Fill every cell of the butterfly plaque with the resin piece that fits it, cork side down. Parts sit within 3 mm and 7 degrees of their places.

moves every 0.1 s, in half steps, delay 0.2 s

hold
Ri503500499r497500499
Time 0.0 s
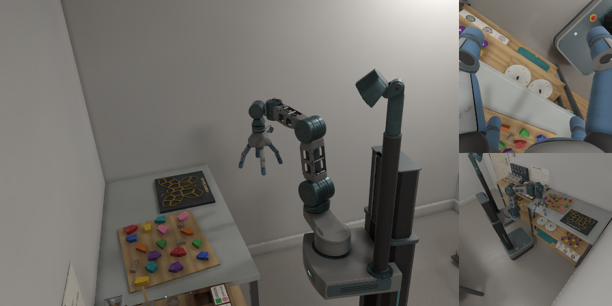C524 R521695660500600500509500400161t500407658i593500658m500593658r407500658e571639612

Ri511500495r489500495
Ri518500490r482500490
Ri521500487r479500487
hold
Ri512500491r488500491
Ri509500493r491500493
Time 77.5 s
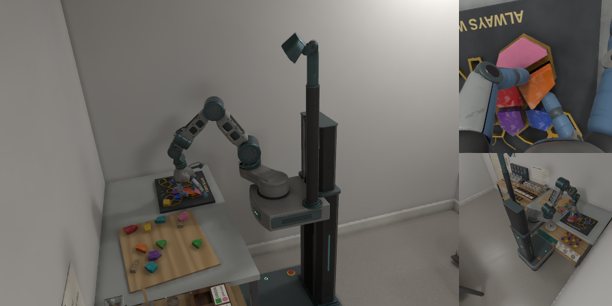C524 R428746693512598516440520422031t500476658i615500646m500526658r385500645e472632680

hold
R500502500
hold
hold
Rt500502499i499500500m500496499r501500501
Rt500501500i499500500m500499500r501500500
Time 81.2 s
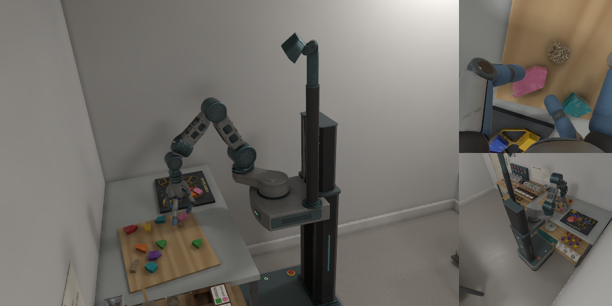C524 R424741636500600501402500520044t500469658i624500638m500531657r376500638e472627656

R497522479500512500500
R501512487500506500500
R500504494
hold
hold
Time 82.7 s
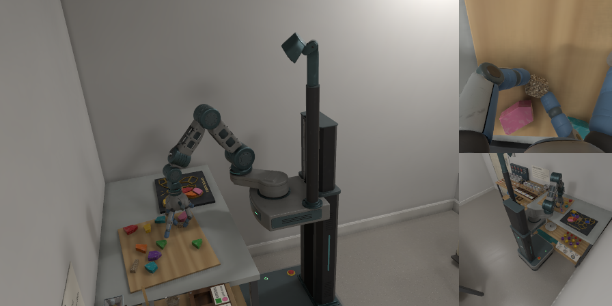C524 R424750628500600500406500535028t500477658i624500638m500524658r376500638e466631650

R499470504500498500500t500503499i494500505m500495498r503500503
R494462522500486500500r504500504
R486464543500472500500i496500503r505500504
R478470574500456500500i497500503r506500505
R472478595500442500500
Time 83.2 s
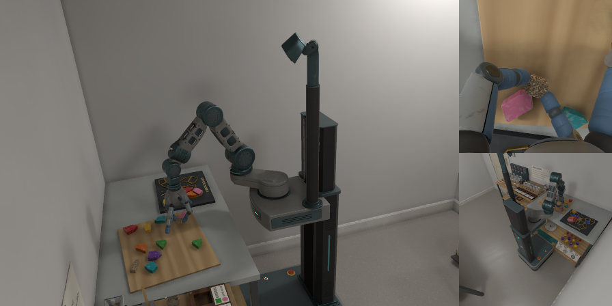C524 R422743632500600500403500526028t500477658i617500644m500524658r380500642e470628654

R467488613500432500500
R464496620500424500500i501500499r502500501
R464500626500422500500i503500497
R464502626502422501500
R464500623502422501500
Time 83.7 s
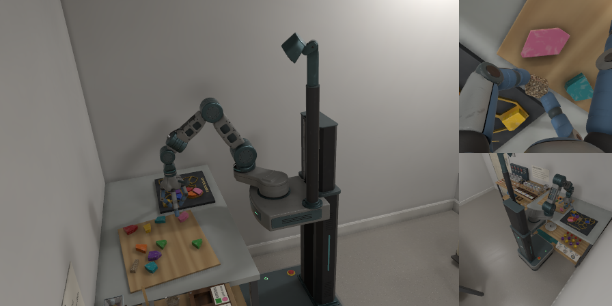C524 R413740661500600499407500464028t500477658i616500645m500524658r386500646e469630670

R464500623502422501500
R462500624502422501500
R464500623502422501500e483538562
R467502610502430501500
R473504591502442501500
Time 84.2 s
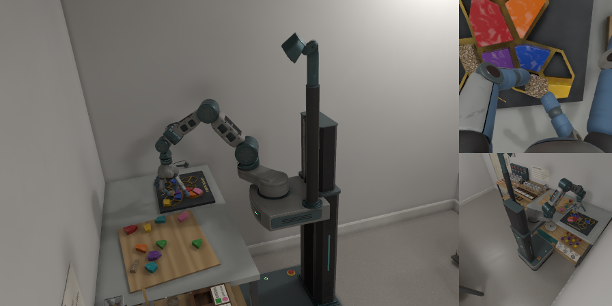C524 R403740694500600499453500412028t500477658i618500643m500524658r386500646e464637686

R480512562502458501500
R487520539502474501500
R494518524502486501500
R495512514502492501500
hold
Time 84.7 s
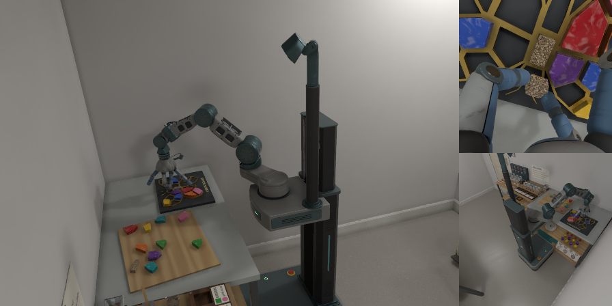C524 R399743710500600500486500401028t500477658i618500643m500524658r386500646e460644694

hold
hold
R503506500
R503512500
R503514500
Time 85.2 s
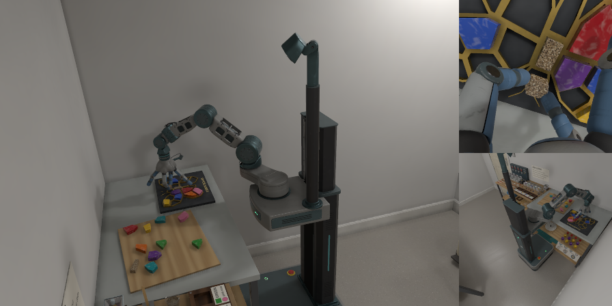C524 R398744711500600500487500401028t500477658i618500643m500524658r386500646e460645694

R501512498
R500512500
R500512500
hold
hold
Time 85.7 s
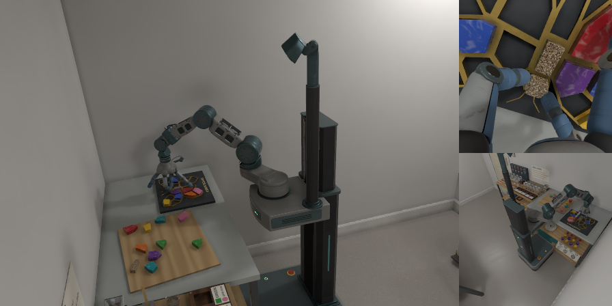C524 R399748711500600500487500401028t500477658i618500643m500524658r386500646e459646695

hold
Rt500502499m500498499
R500498500t500501500m500501500
R500496500t500498500m500502500
R500492500t500495500m500504500
R500482500t500488500i502500499m500510500r497500498
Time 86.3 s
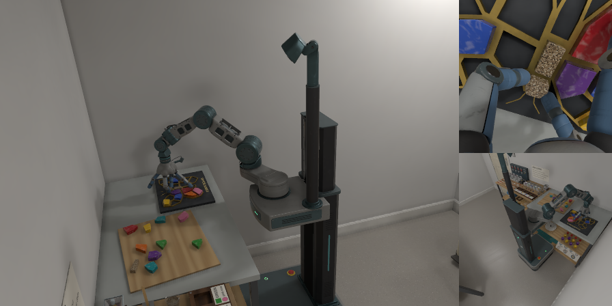C524 R399748711500600500487500401030t500477658i618500643m500526658r386500646e459646695

R500472494500498500500t500485500i504500497m500513500r494500495
R500470476500492500500t500489500i504500496r493500494
R501476450500484500500i504500496r494500495
R501486423500476500500
R501496405501470498500
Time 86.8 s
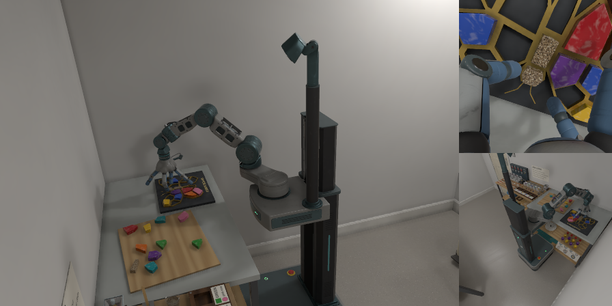C524 R399741704499600500495500400059t500460658i623500639m500539658r379500640e461642692

R502500389500466497500i501500499r498500499
R501500381498464499500
R501498378500462500500r499500499
R504500378500462500500e499496446
R502500377500462500500
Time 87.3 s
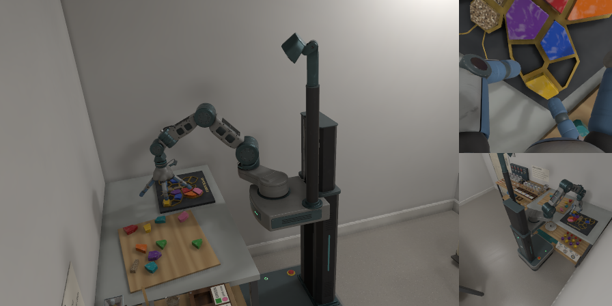C524 R399741674500600501528501404060t500460658i624500638m500539658r376500638e461638678

R502500379498462499500
R502500377498462499500
R502500377500462500500
R501500378499462502500
R501500378499462502500
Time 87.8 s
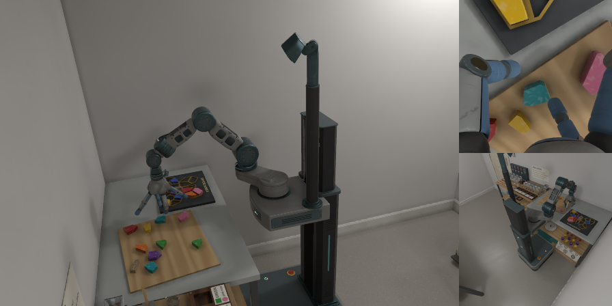C524 R400741641500600501559500419060t500460658i624500638m500539658r376500638e459638662

R502500377500462500500
R504500378500462500500
R502500379500462500500e487524433
R502500379500462500500
R501500378498462499500
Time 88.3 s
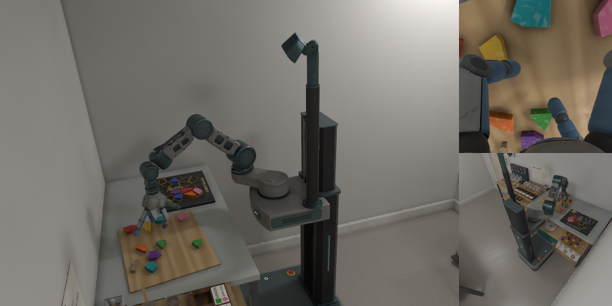C524 R401741612500600501581500442060t500460658i624500638m500539658r376500638e456642644

R501500378497462500500
R502504392499466502500
R501506411499472502500
R502514438500480500500
R500522460500488500500
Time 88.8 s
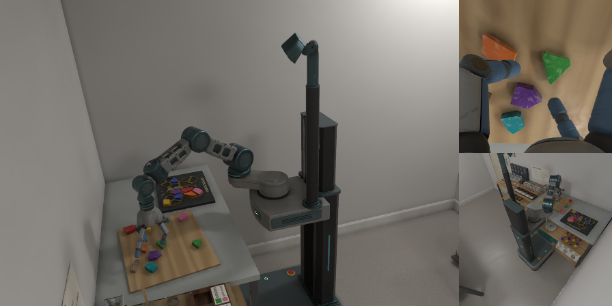C524 R402742582500600500596500471060t500460658i624500638m500539658r376500638e453649625

R498518475499492502500
R500510482499494502500
R499504489
R500502497
hold
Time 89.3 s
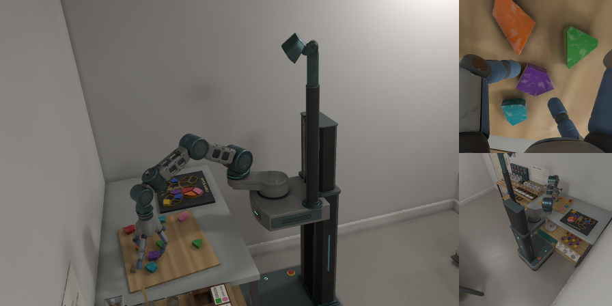C524 R402745575500600500598500478060t500460658i624500638m500539658r376500638e452652619

hold
R501512498t500506500m500494500
R503522497
R503522500t500506500m500494500
R502514501t500506500m500494500
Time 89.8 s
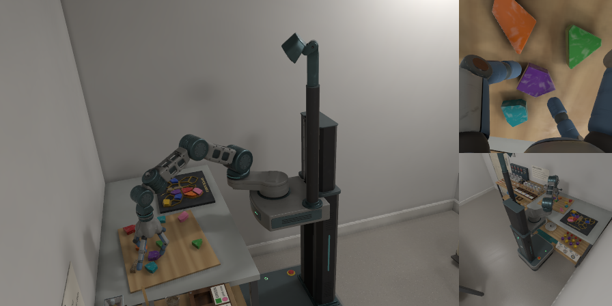C524 R402748575500600500598500478052t500465658i624500638m500535658r376500638e451653619

R500508500t500506500m500494500
Rt500501499m500498499
Rt500502499i499500501m500495498r502500502
R500498500i497500503r503500503
R500484500t500504499i496500503m500494498r504500504
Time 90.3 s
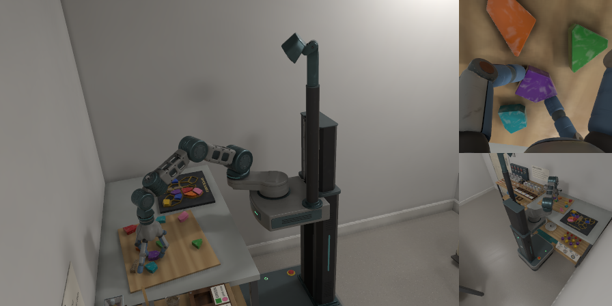C524 R402750575500600500598500478044t500468658i624500638m500532658r376500638e451654618

R500468506500502500500i496500503
R500462527500514500500i497500503r503500502
R501462554500532500500i495500504
R501470584500548500500i495500504r502500502
R501478605500560500500i497500502r504500503e515470574
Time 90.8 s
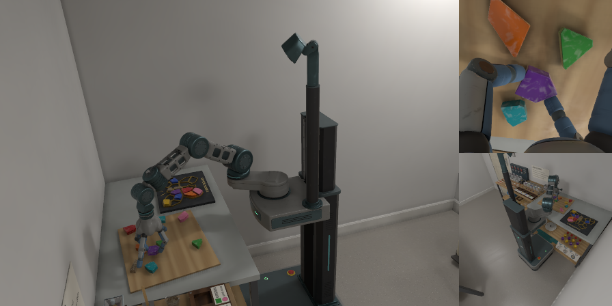C524 R402743580500600500595500468043t500469658i618500643m500531658r381500643e453649623

R500488620501570498500
R501496629500576497500i499500501r502500502
R501500632498578499500r502500501
R501500635500580500500
R501498635500580500500
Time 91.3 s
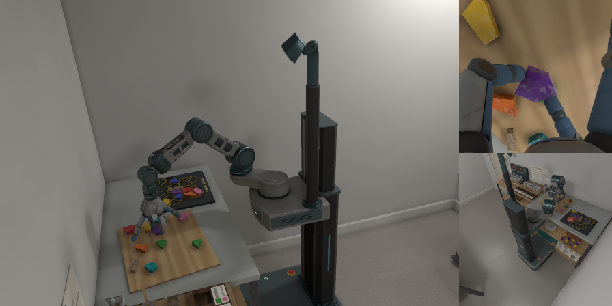C524 R402740612500600500556500417043t500469658i615500646m500531658r385500646e457641644

R500498633501578498500i501500499
R500500633501578498500
R503500633501578498500
R503500633500578500500i499500500
R501500635500578500500e513500570
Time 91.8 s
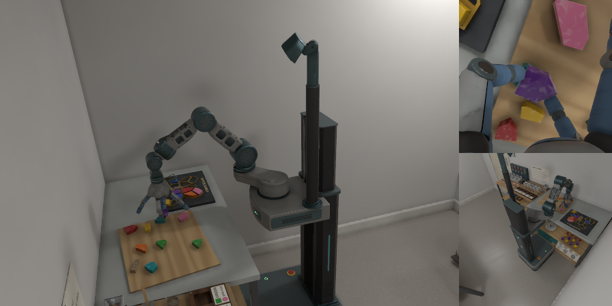C524 R402740647500600500487500401043t500469658i615500646m500531658r386500646e461636663

R500500633501578498500
R500498633501578498500
R501500632500580500500
R501500635502580501500
R501500635502578501500
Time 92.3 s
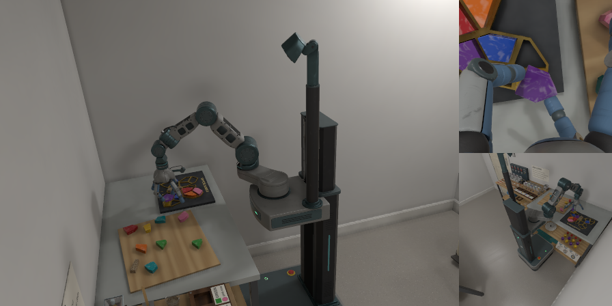C524 R402740682500600500424500435043t500469658i614500646m500531658r386500646e463636680

R501500629502576501500
R502500616500568500500
R501504599500558500500
R500514569500542500500
R500520543503526500500
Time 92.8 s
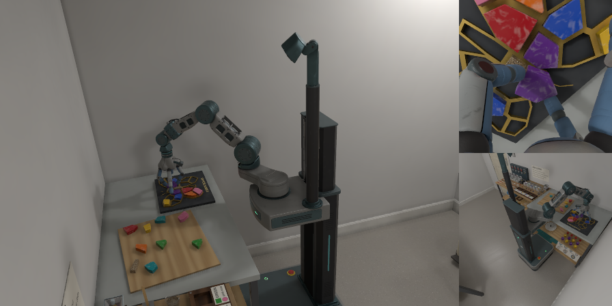C524 R402740715500600500400500495043t500469658i614500646m500531658r386500646e462640695

R500516527503516500500
R500510521502512501500
hold
R502502504500502500500
R500500500
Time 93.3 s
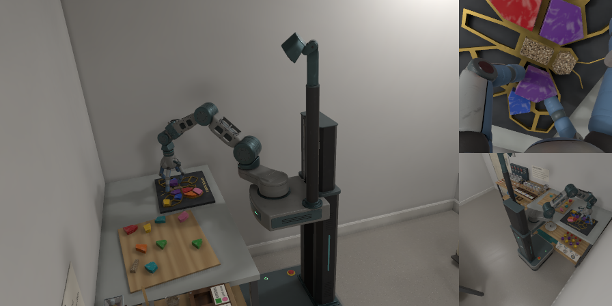C524 R402744723500600500401500512043t500469658i614500646m500531658r386500646e461643698

hold
R500500500
R501506498500502500500
R503512500
R502514501
R502512501
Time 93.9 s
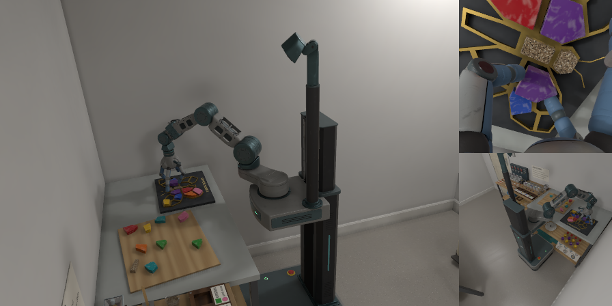C524 R402745723500600500401500513043t500469658i614500646m500531658r386500646e460644699

R500510500e503508505
R500510500
R500506500
hold
hold
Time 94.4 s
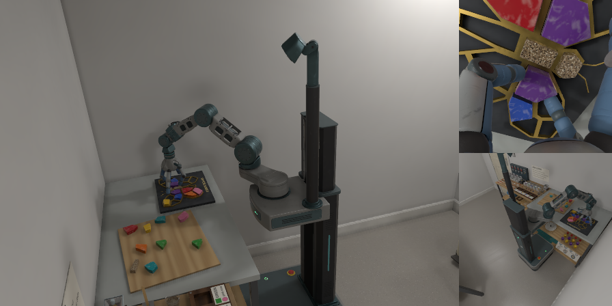C524 R403748723500600500401500513043t500469658i614500646m500531658r386500646e460646700

hold
Rt500503499m500496499
R500498500t500501500m500499500
R500496500t500499500m500501500
R500492500t500497500m500503500
R500480500t500495500m500505500
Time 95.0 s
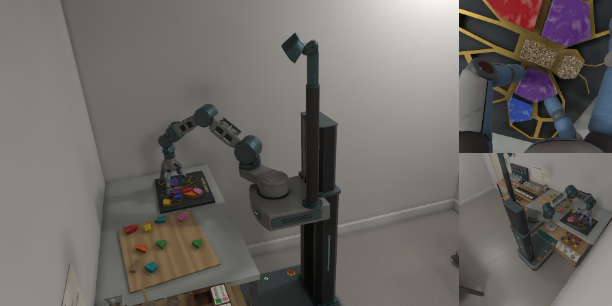C524 R403748723500600500401500513045t500468658i614500646m500532658r386500646e460646700

R498470496500498500500t500493500i505500497m500507500r495500496
R496472478500486500500i507500495r493500495
R491478452500470500500i507500494r493500495
R487488424500452500500i505500495r494500496
R483496405500438500500i504500497r496500497
